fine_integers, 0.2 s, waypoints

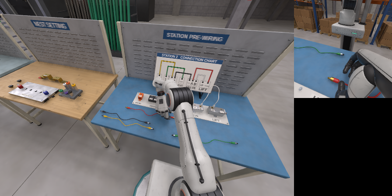R 563 125 33, 0 -48 -88, -100 -1 0, 15, tips 24 41 154, 24 92 156, 9 62 105, -14 57 94, -30 55 85. Base. Camera 20 180 779, 67 19 -72, 27 -96 0
56279,12516,3276,19541,-19327,4933,1458,2407,4125,15435,2434,9238,15623,918,6186,10544,-1397,5699,9369,-3003,5547,8468,0,0,0

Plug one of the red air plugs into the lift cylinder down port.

56378,10545,1571,19538,-19551,5094,1452,2396,4087,15439,2419,9216,15618,910,6216,10498,-1452,5765,9383,-2976,5603,8454,1,-7,1
